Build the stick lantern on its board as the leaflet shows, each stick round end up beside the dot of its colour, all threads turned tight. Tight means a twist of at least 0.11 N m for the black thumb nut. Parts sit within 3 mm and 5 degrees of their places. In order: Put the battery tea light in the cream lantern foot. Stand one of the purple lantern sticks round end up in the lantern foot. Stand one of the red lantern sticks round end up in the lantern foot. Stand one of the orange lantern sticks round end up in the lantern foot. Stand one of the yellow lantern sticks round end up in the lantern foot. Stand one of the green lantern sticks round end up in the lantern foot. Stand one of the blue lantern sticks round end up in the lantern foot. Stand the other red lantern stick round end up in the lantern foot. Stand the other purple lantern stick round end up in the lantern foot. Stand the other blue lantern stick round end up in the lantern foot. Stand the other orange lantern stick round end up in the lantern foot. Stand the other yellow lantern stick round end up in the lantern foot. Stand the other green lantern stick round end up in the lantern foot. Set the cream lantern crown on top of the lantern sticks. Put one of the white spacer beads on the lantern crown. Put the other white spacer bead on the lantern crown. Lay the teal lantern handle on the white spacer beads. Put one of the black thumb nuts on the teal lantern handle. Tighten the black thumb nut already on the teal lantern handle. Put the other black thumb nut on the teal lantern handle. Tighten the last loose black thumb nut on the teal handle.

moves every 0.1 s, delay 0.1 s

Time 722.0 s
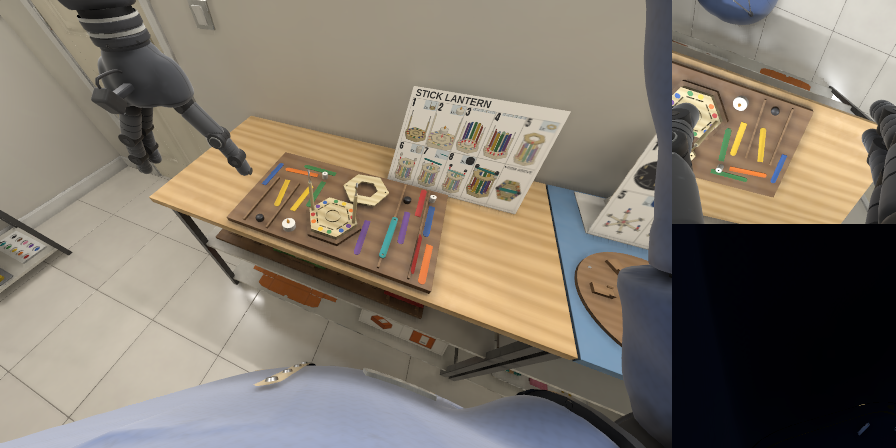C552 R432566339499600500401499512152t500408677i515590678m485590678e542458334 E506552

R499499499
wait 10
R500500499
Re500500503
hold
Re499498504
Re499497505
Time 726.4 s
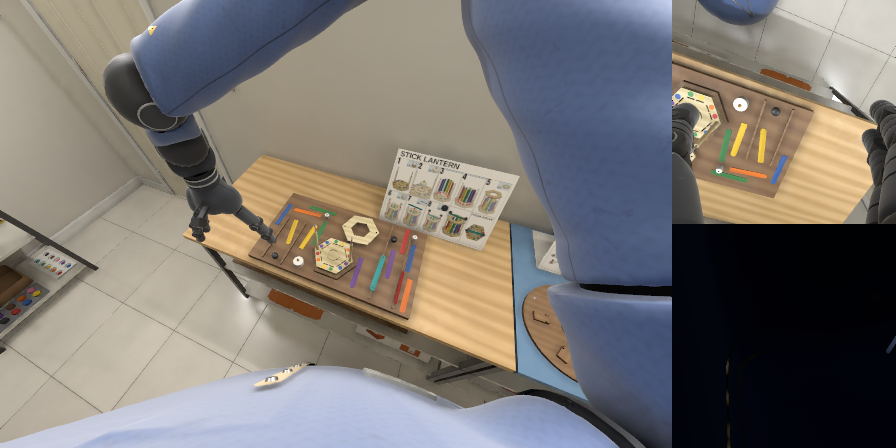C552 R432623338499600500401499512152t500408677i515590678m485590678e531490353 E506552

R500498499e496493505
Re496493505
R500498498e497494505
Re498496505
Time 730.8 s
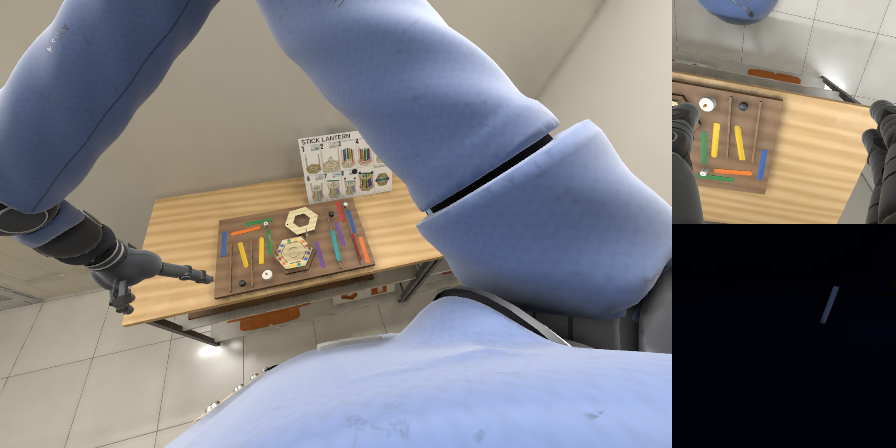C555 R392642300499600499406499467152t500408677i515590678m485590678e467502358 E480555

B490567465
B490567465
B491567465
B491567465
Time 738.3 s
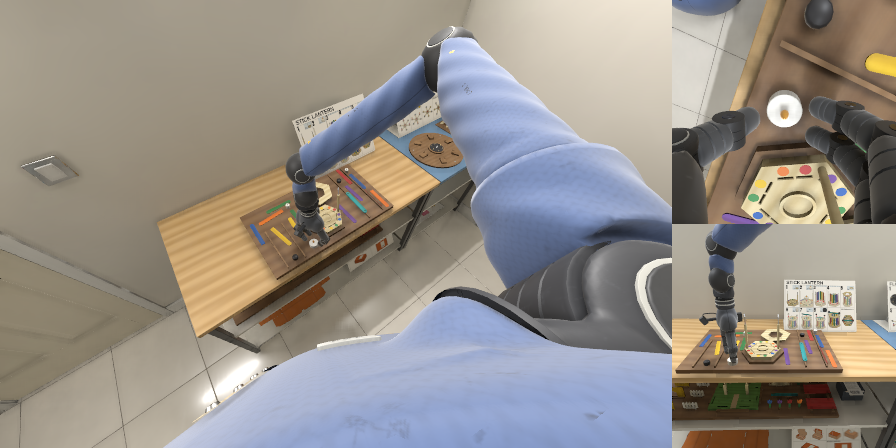C555 R474705374500600500418500557044t500466677i515532678m485532678e559554395 E480555

R500508499
R499502499
hold
hold
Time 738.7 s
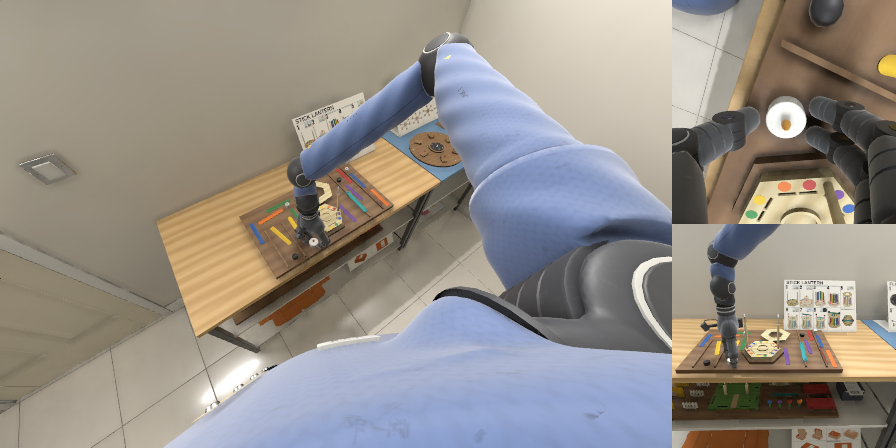C555 R474708374500600500418500557044t500466677i515532678m485532678e558557395 E480555

R500499499t500504500i500497500m500497500
Rt500505500i500496500m500496500
Rt500505500
Rt500505500i500496500m500496500
Rt500505500i500496500m500496500
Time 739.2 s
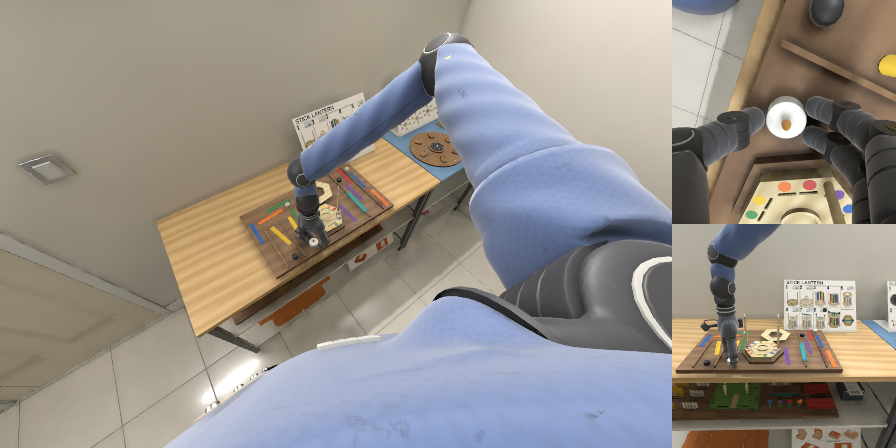C555 R474708374500600500418500557035t500471677i515529678m485529678e558557395 E480555

Rt500505500i500496500m500496500
R499499499t500505500i500496500m500496500
Rt500499500i500501500m500500501
Rt500503499i500498500m500499500
Rt500506498i500496499m500497499
Rt500509497i500494498m500495498
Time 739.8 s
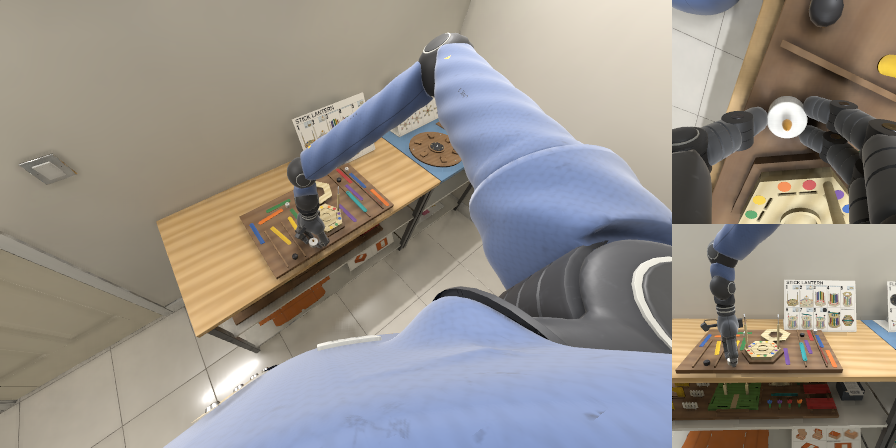C555 R474708374500600500418500557030t500474677i515527678m485526678e558557395 E480555

R500496499m500495498
R500492499i500493498m500494498
R499487499
R499484498
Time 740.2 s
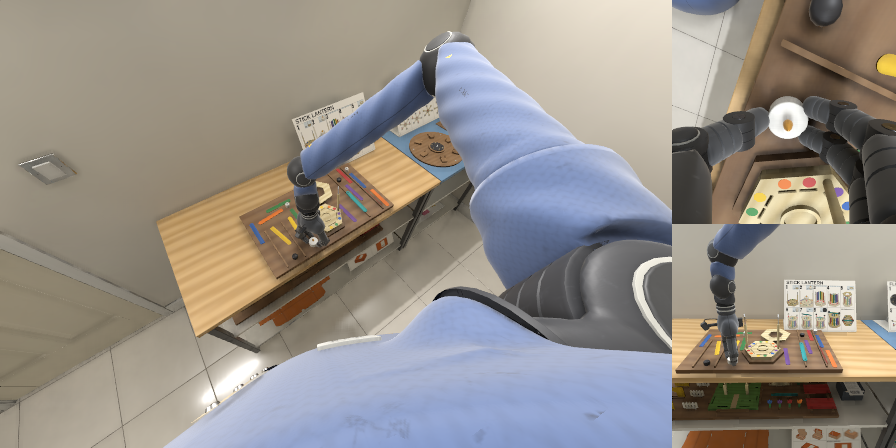C555 R474706374500600500418500557028t500475676i515526678m485525678e559556395 E480555

R499488498
hold
hold
hold
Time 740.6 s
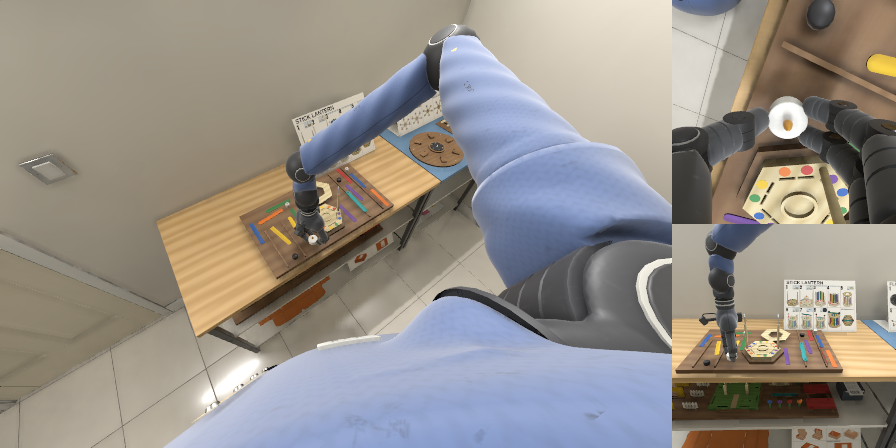C555 R474702374500600500418500557028t500475676i515526678m485525678e560554395 E480555

R503490499
R509480498e512486499
R524471497e528478498
R539465496e546474494
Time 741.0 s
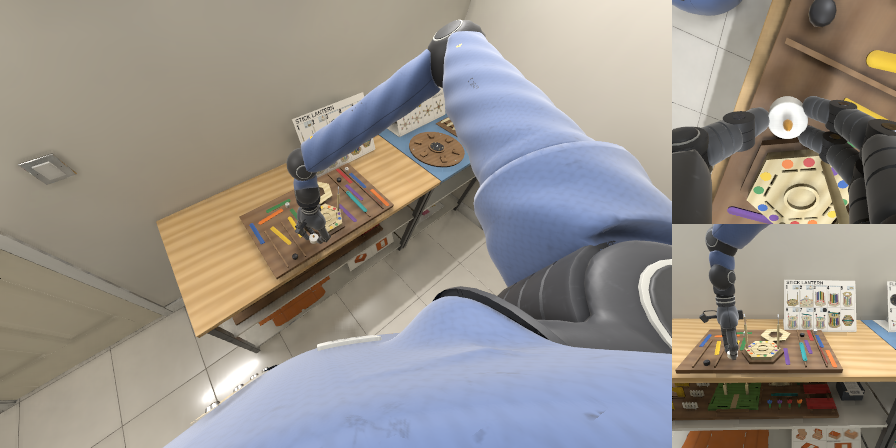C555 R476699374500600500418500557028t500475676i515526678m485525678e562551394 E480555

R548462496e557474490
R549463500499501500500
R537466517e557491485
R519474534e538497489
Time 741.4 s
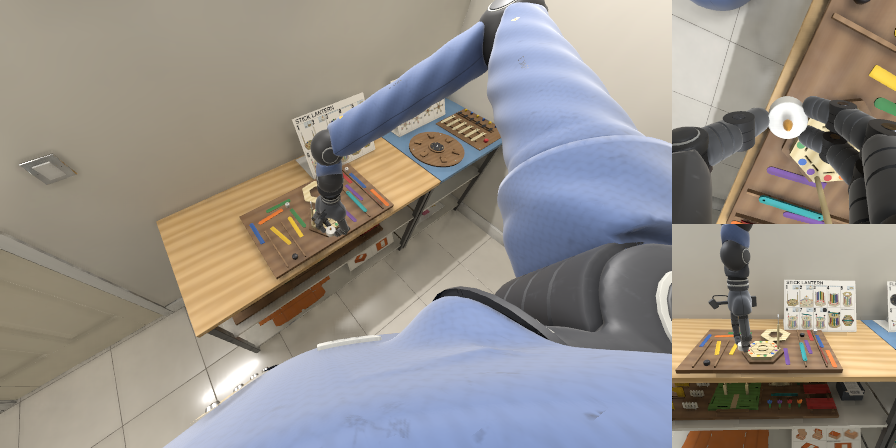C555 R495683374499600501418499557028t500475676i515526678m485525678e585539390 E480555

R494488547499500499500e503497499
R473503550e475503508
R467519546e465513511
R472531538e468522509
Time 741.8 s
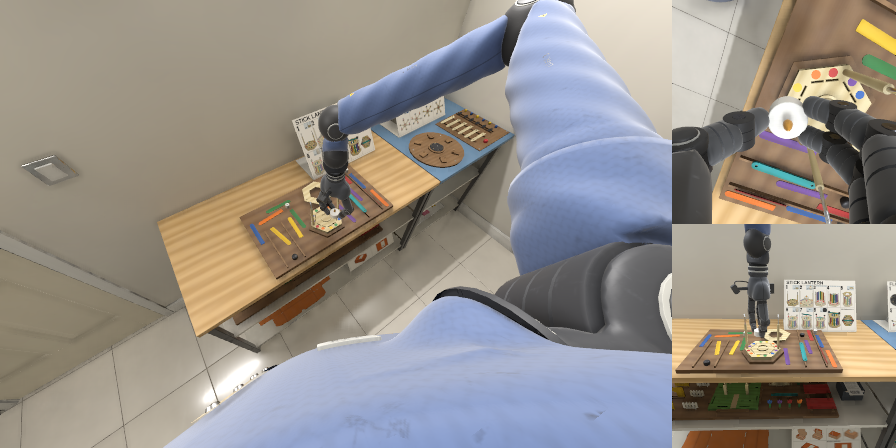C555 R494679392499600499418500557027t500475676i515526678m485525678e588540390 E480555

R483536523e479526507
R493535509501500501500e487526504
R498526502e494518501
R500519498e497515501
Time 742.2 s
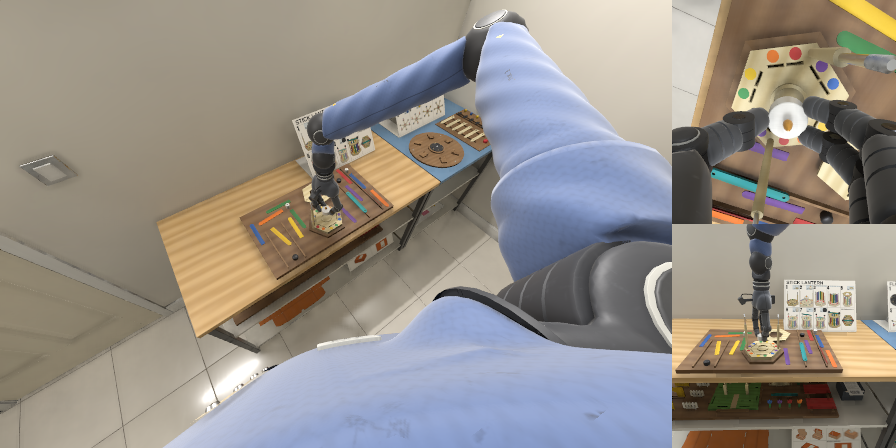C555 R487693404500600498418501557027t500475676i515526678m485525678e578549392 E480555

R499507499
hold
R499497499
hold
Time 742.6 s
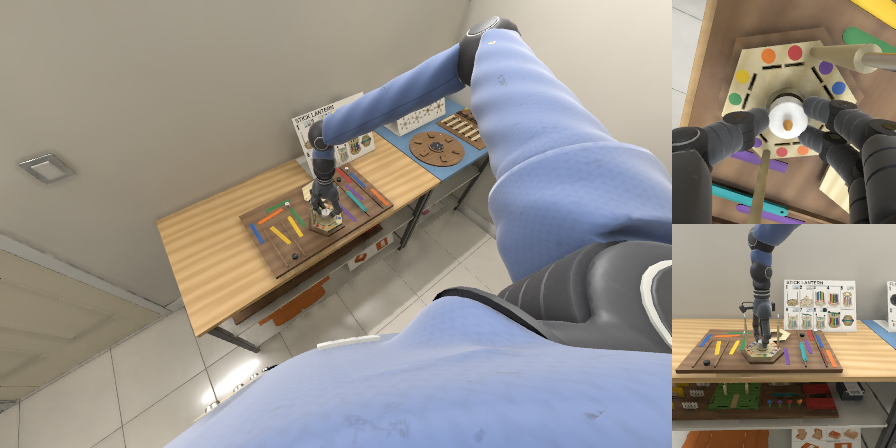C555 R487697404499600499418500557027t500475676i515526678m485525678e577550392 E480555

hold
hold
R499500499
R499503499
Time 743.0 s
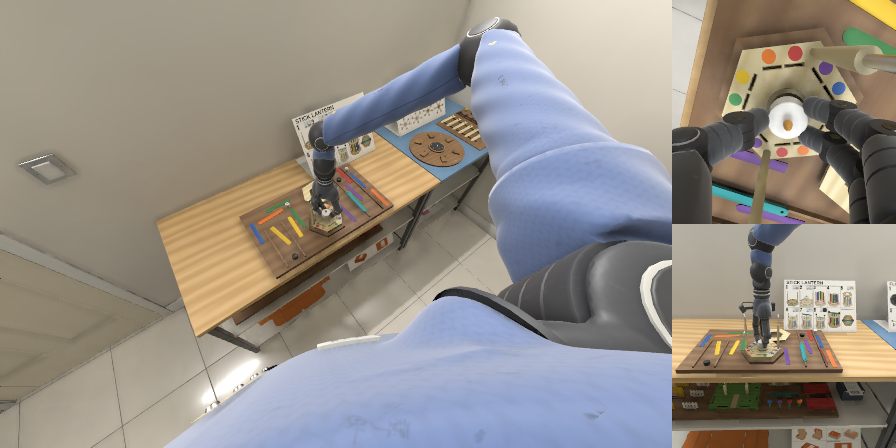C555 R487697404499600499418500557027t500475676i515526678m485525678e577551392 E480555

R499504499
R500504499
R500504499
R499504498
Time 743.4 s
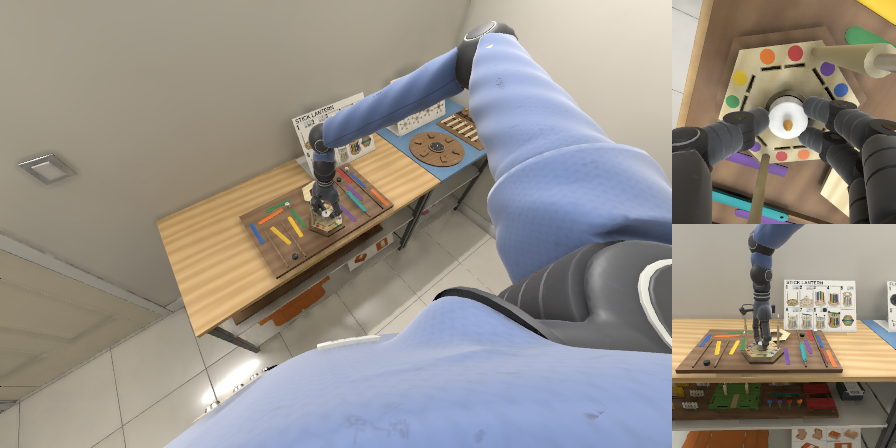C555 R487700404499600499418500557027t500475676i515526678m485525678e576552392 E480555

R499504498
R500498499
hold
R499499499
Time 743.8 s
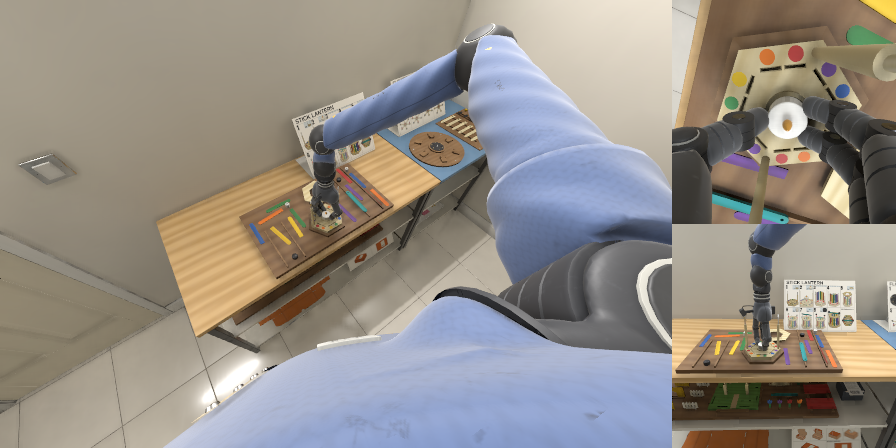C555 R487700404499600499418500557027t500475676i515526677m485525677e577553393 E480555

hold
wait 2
Rt500507498i500495499m500496499
Rt500503500i500498500m500498500
Rt500499500i500501500m500501500
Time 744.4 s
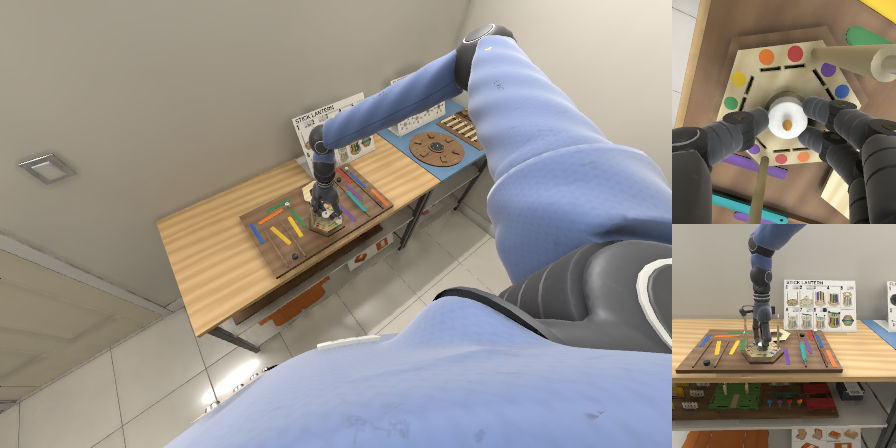C555 R487701404499600499418500557028t500475676i515526678m485525677e576553393 E480555

Rt500498500i500502500m500502500
Rt500497500i500503500m500503500
Rt500496500i500504500m500504500
Rt500494500i500505500m500507500
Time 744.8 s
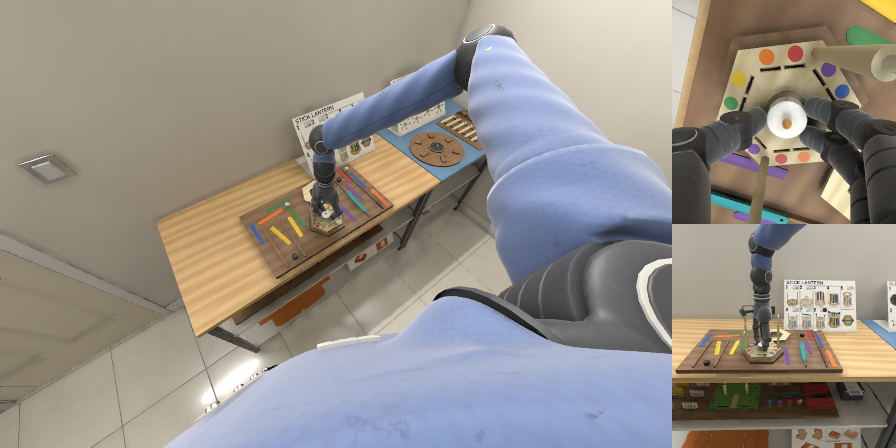C555 R487701404499600499418500557033t500472677i515528678m485526677e576553392 E480555

Ri500503500m500508501
Rm500503500
hold
R500498498m500499500
R500492498
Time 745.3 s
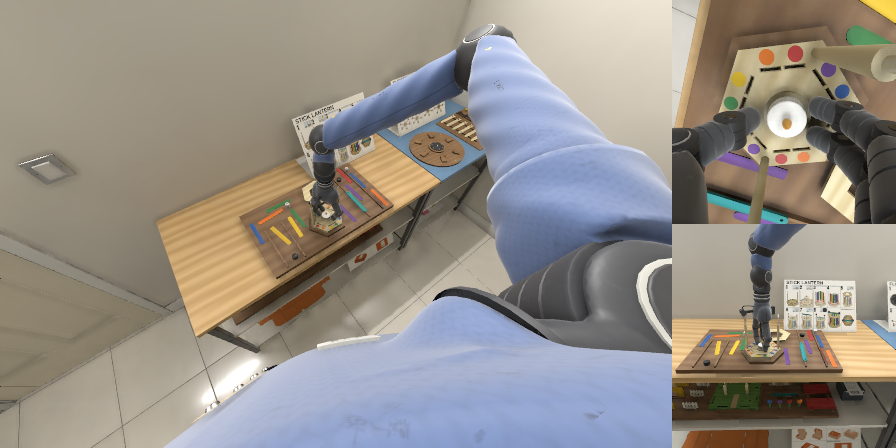C555 R487701404499600499418500557043t500467677i515532678m485533678e576553392 E480555

R500484499
R502471494
R507460487
R518461473500499500500e527476493
